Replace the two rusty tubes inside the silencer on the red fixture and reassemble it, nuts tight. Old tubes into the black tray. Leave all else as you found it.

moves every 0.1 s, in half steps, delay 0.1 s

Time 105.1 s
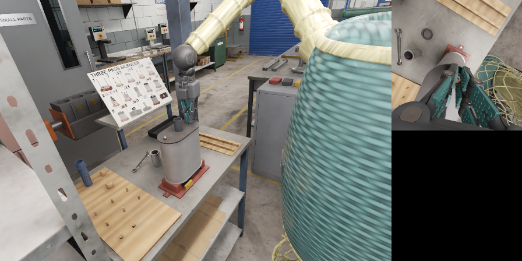C529 R487590440500600500595500470008e577470489

R498498499499394502500e512548534
R498498499499394502500e510544530
R498498499499396502500e509540524
R498498499499398502500e509538522
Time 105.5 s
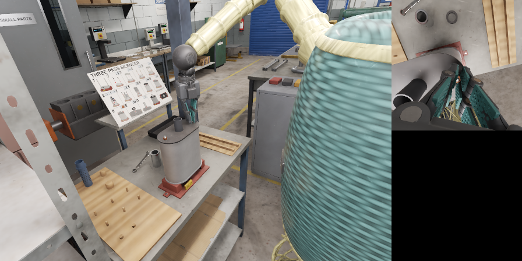C529 R487590440500600500587500548007e578479495

R500498497499398502500e507536520
R500498497499398502500
R500498497499398502500e506530515
R500498497500398500500e505532516
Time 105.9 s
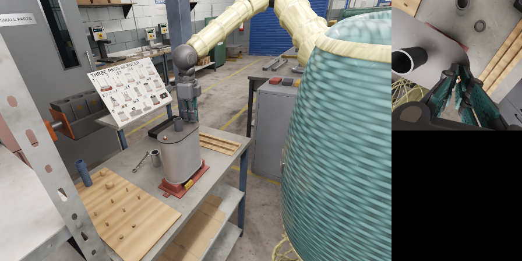C529 R487590440500600500518500598007e580488500

R500498497499400502500
R500498497499400502500e506524512
R500498497500398500500
R500498497500398500500e503524512
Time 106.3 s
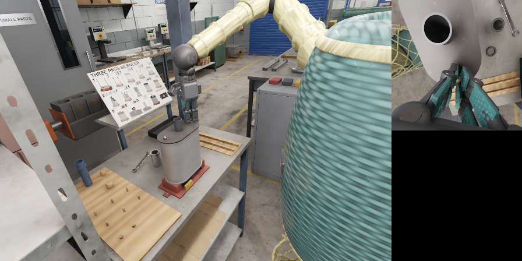C529 R487590440500600500452500588007e581492502

R500498497499400502500
R500498497499400502500
R501498498499398502500e504522508
R501498498499398502500
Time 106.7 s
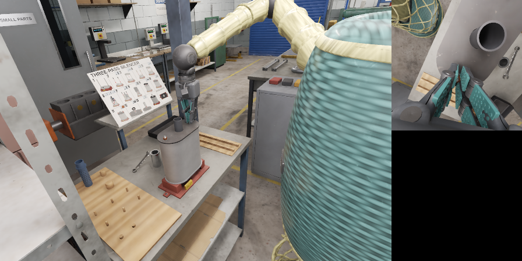C529 R487590440500600500404500529007e581496504

R501498498499398502500e504522508
R501498498500400500500
R500498497500400500500e501520508
R500498497499398502500
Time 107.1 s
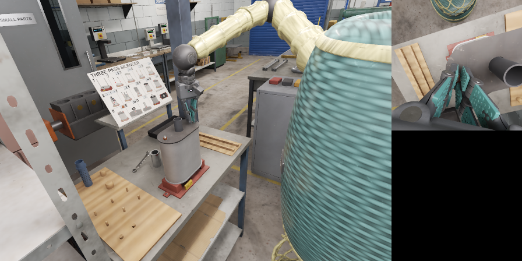C529 R487590440500600500416500445007e581502506

R501498498499398502500
R501498498500400500500
R501498498500400500500e502518507
R498498499499398502500
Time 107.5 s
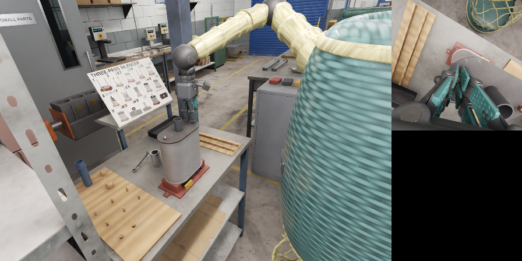C529 R487590440500600500469500405007e581503507

R498498499499402502500
R498498499500434500500
R498498499500474500500
hold
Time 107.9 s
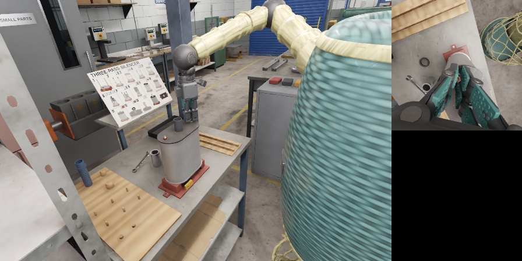C529 R487590440500600500535500406007e582506508

hold
R498498499500506500516
R498498499500518500500
R501498498500552500500e503500500
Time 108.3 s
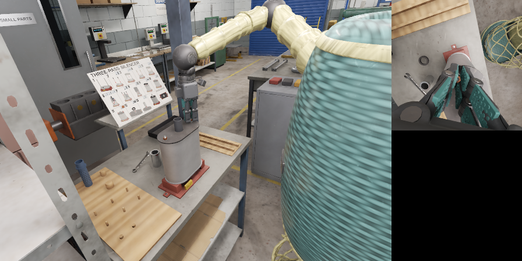C529 R487590440500600500536500407010e582506508

R501500498500586500500
R501500498500598500500e500492497
R500498497500600500500
R500500497500602500500
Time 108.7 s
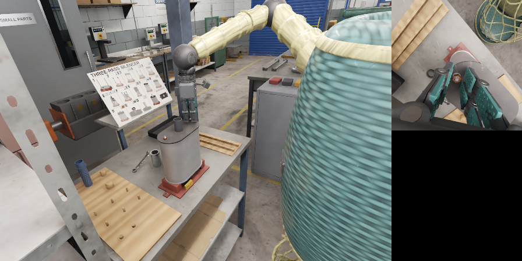C529 R487590440500600500481500402024e582505507

R501500498500602500500e499488494
R501498498500600500500
R500500500500600500500e499488494
R498500499501602498500
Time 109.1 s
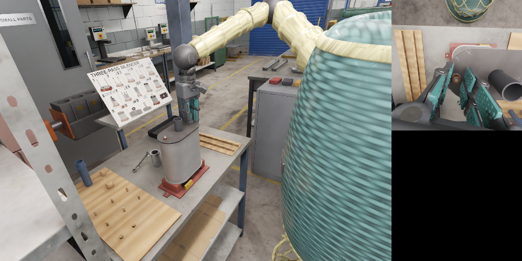C529 R487590440499600500412499452024e582501506

R500500497500602497500e496484495
R500498497500600500500
R500498500500600500500e500484493
R501498498500602500500
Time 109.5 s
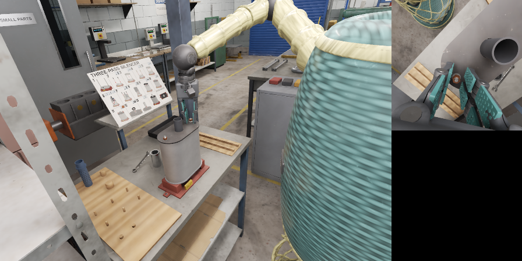C529 R486590439500600500402500518024e581498505

R500500497500602500500e499482492
R498498499500600500500
R498498499500600500500e497478490
R500498500501602498500
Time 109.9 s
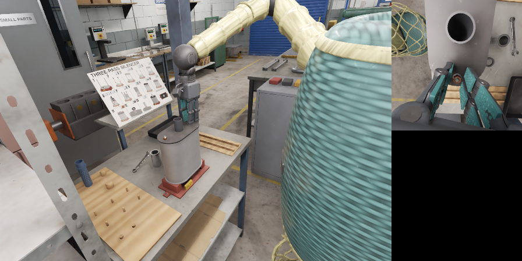C529 R486590440499600500450500587024e581492502

R501500498498602499500e496478489
R500500497500600500500
R500500500500600500500e495476486
R500500500500600500500e498476486
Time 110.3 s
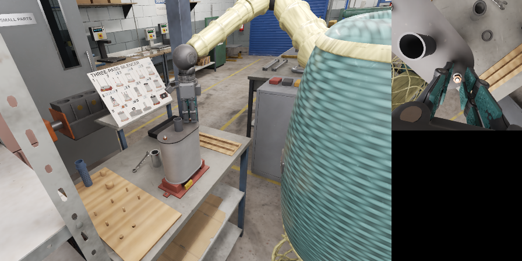C529 R486590440499600500526500597024e580486499

R498498499500602500500e495472484
R498498499500602500500
R500500500498602499500e494466478
R501498498500604500500e494468478
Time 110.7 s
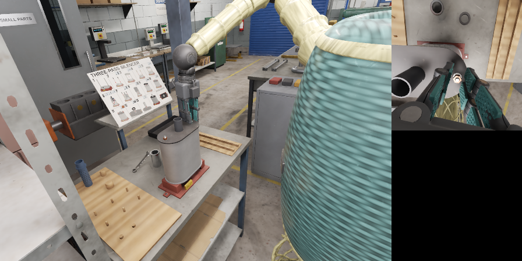C529 R486590440499600500581500559024e579481496

R501498498501606498500
R500498500500606500500e490458470
R498500499500606500500e492462471
R501500498500606500500
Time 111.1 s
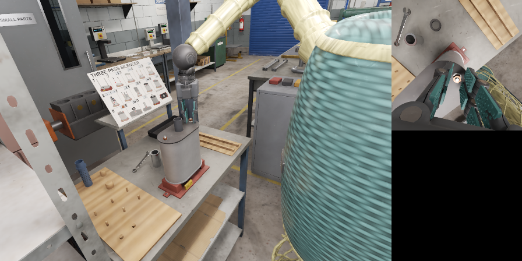C529 R486590440500600500596500472024e577470489

R500498500500584500500e490460467
R500498497500542500500
hold
hold
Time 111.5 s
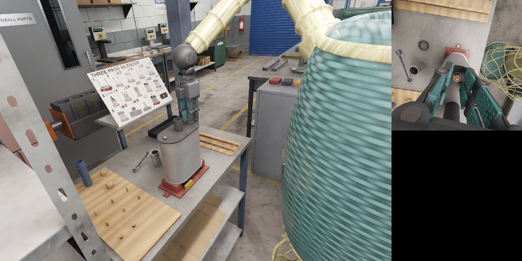C529 R486590440499600500572500430024e575464484

hold
R500500500500494500476
R501498498500482500500
R501498498500448500500e509526522
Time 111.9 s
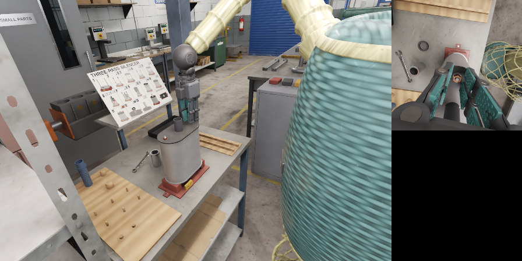C529 R487590440499600500574500433017e576465485

R498500499500412500500e511544536
R498500499500396500500e511550538
R498498499500394500500
R498498499500394500500e510544530
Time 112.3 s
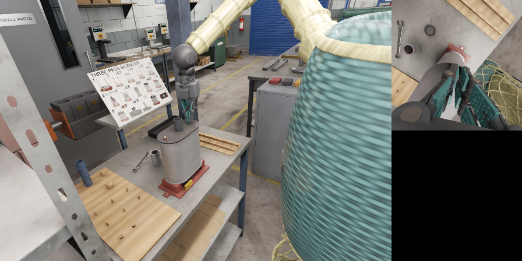C529 R487590440500600500598500482006e577472490

R498498499499394502500
R498498499499394502500e508540526
R500498497500396500500e505538524
R500498497500398500500
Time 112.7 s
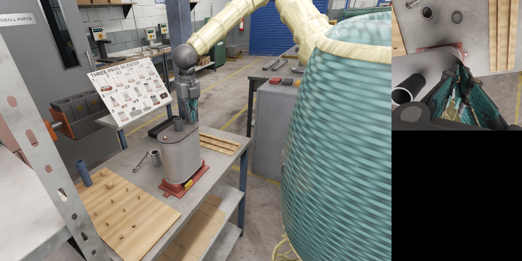C529 R487590440500600500581500559005e579481496

R500498497500400500500e505530516
R500498497500400500500
R500498497499398502500e505528514
R500498497499398502500e505528514
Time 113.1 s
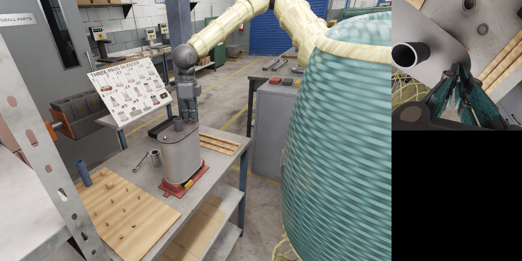C529 R487590440500600500516500599005e580488500

R500498497500400500500e502528514
R500498497500400500500
R500498497500398500500
R500498497500398500500e504524511
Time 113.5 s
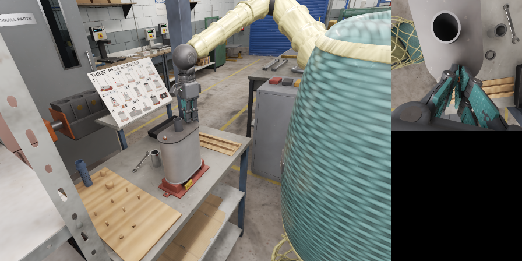C529 R487590440500600500435500576005e581494503

R500498497499400502500
R501498498499400502500
R501498498500398500500e501518508
R501498498500398500500
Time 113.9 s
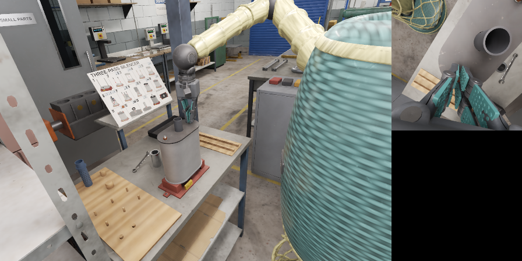C529 R487590440500600500400500508005e581499505

R501498498500400500500e502518507
R501498498500400500500
R501498498500398500500
R501498498500398500500e500516507
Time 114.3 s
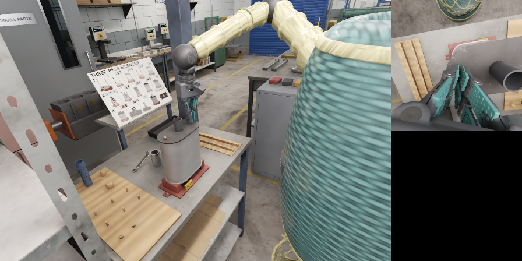C529 R487590440500600500423500436005e582502506

R501498498500400500500
R501498498499400502500
R501498498499398502500e502518504
R501498498500398500500
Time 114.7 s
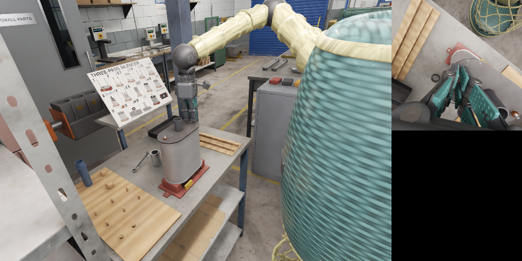C529 R487590440500600500490500400005e582505508

R501498498500418500500
R501498498499460502500
R501498498499490502500
hold
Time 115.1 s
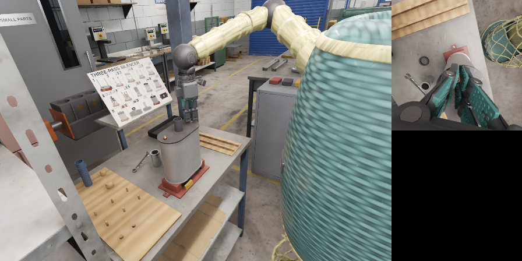C529 R487590440500600500537500407005e582506508

hold
R501498498500506500518
R501498498500518500500
R501498498500552500500e504498501
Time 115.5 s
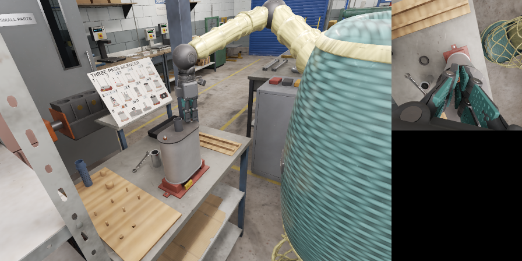C529 R487590440500600500536500407006e582506508

R501500498500584500500
R498500499500598500500e500492497
R498500499500602500500
R500500497500602500500
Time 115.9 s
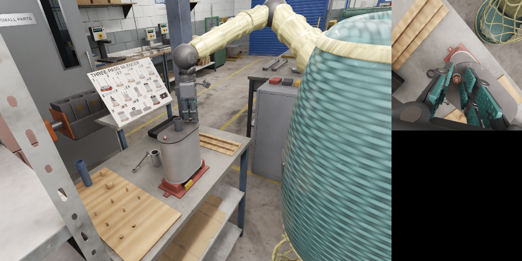C529 R487590440500600500472500404024e582504507

R501498498500602500500e499488494
R501498498500602500500
R500500500500600500500e498486493
R498500499500600500500
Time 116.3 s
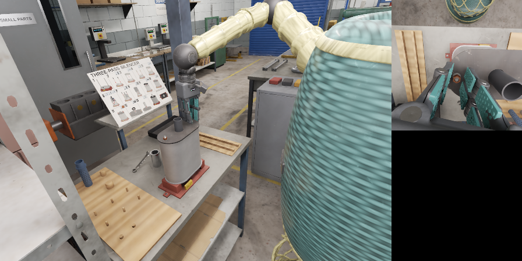C529 R487590440499600500412499452024e582501506

R500500497500600500500e498484493
R500498497501602498500
R500498497498602499500e496484492
R500500497500600500500e499488494
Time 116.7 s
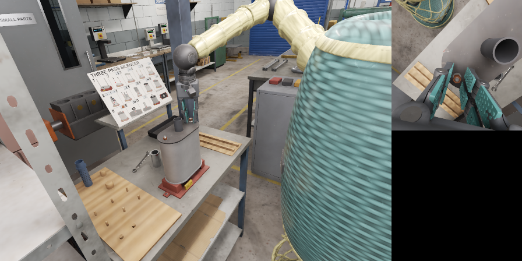C529 R487589440500600500404499528024e581497504

R500500500500600500500
R500498500500602500500e497480490
R498498499501602498500
R500498497501600498500e496476489
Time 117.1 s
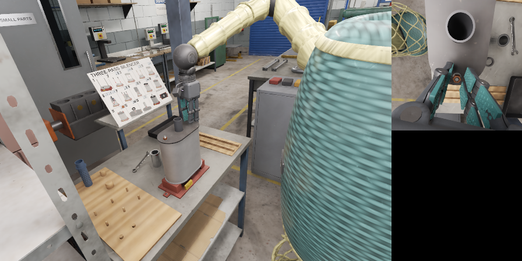C529 R487590440499600500451500587024e581492502

R500500497500600500500
R500500500500602500500e497480490
R500498500500602500500
R498500499500600500500
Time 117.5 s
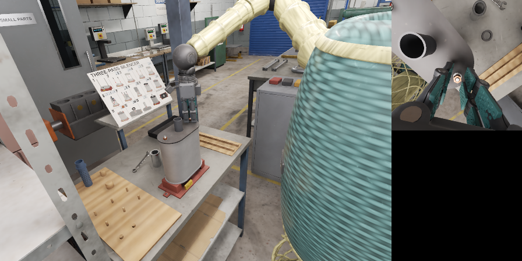C529 R487590440500600500516500599024e580489500

R498500499500600500500e496470485
R500498500500602500500
R500498500500604500500e496468482
R500498500500604500500
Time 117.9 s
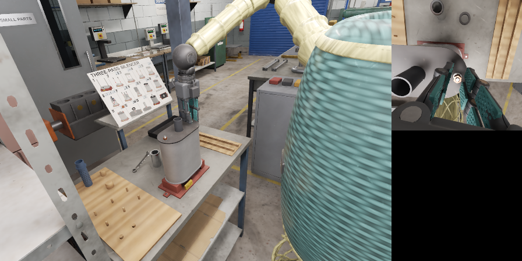C529 R487590440500600500586500550024e579480495

R501500498498604499500e494464475
R500498497500606500500e493462472
R498498499500606500500
R500500500500606500500e488454463
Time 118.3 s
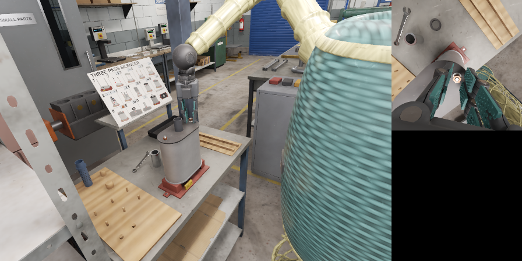C529 R486590440500600500598500482024e578473491

R501500498500584500500
R501498498500542500500
R500498500
hold
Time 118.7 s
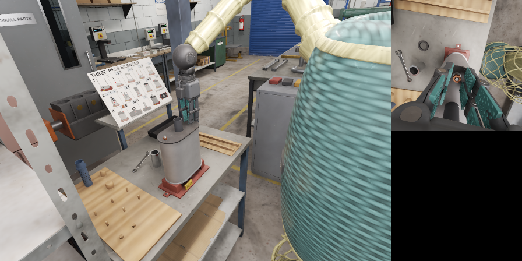C529 R487589440499600500571500430024e576465484

hold
R500500497500500500500
R500500497500500500476
R501498498500494500500e502508507
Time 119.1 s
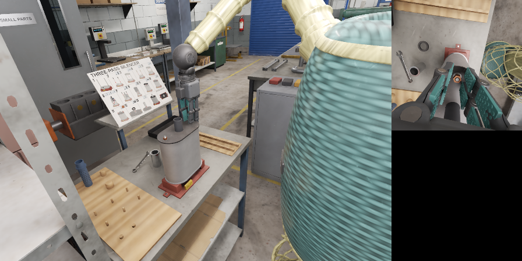C529 R487590440499600500571500430024e576465484

R500498500500484500500e504512511
R500500500500452500500e504524521
R498500499500416500500e509540532
R498500499500398500500e511548536
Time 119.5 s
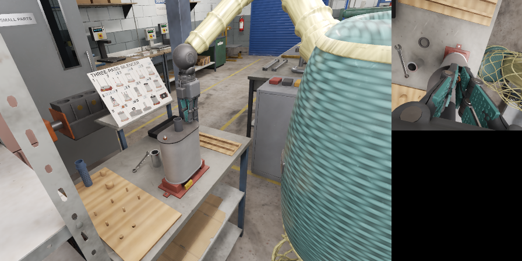C529 R487589440500600500587500452008e577470489

R498500499500394500500
R498500499500394500500e510542530
R498500499499394502500
R498500499499394502500e508540526
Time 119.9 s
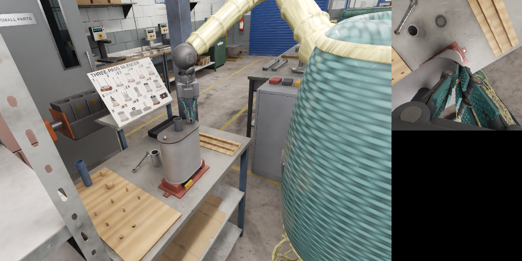C529 R487589440500600500596500530007e579480495

R498500499500398500500e505538524
R500500497499400502500
R500500497499400502500e507530518
R500500497500398500500e502530517
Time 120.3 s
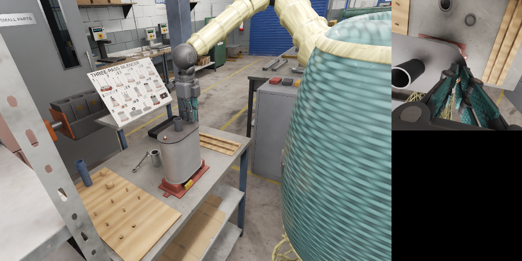C529 R487589440500600500555500584007e580485499

R500500497500398500500
R500500497499400502500e505528514
R500500497499400502500
R500500497499400502500e504524511
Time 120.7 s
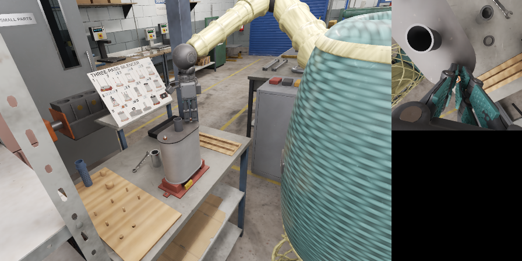C529 R487589440500600500471500596007e581492502

R500500497500400500500e503528512
R500500497500398500500
R500500497499398502500
R500498497499400502500e504520508
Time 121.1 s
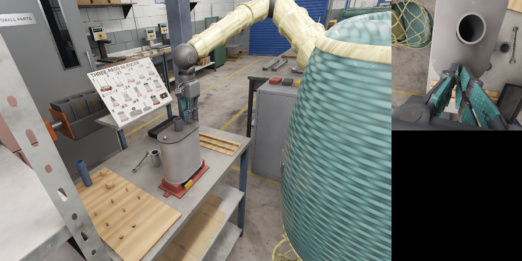C529 R487589440500600500417500556007e581496504

R501498498500400500500
R501498498500400500500e501520508
R500496497500400500500
R501496498500400500500e502518507
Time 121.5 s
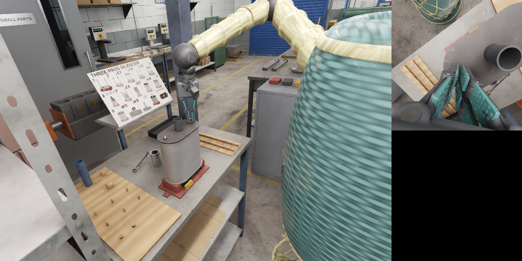C529 R487589440500600500404500473007e582500506

R500496500500398500500
R500498500500398500500
R498498499500400500500e501516506
R500496497500400500500
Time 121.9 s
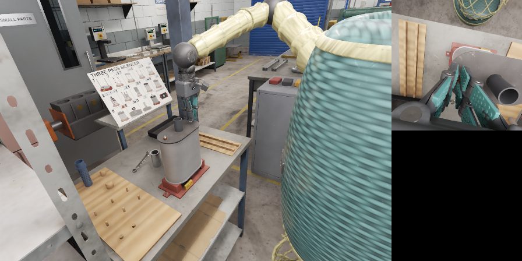C529 R487588440500600500450500413007e582504507

R500498500500426500500
R500498500500468500500
hold
hold
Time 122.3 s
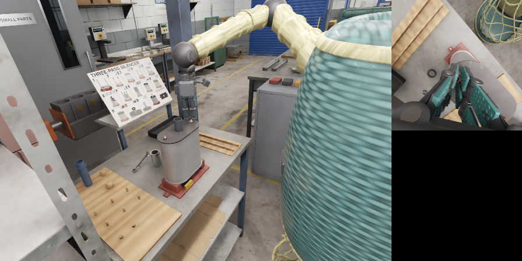C529 R487588440500600500491500400007e582505507

R498472499500506500500
R496448502500514500500
R486452512500526500500
R471474525500536500500e494494498
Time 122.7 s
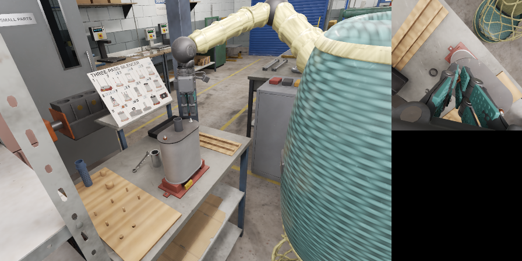C529 R486582440500600500486500401007e584503507

R455508543500554500500
R443538555500572500500
R438558559500590500500e461500495
R439568557502604501500e454506495
